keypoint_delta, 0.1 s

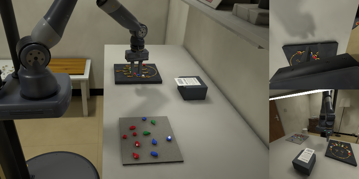R 30 528 1058, 0 100 1, -95 0 -32, 27. Base. Camera 1428, 2 51 86, 100 -4 0

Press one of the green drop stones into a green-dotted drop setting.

R513499444501501496500501498 B500500500
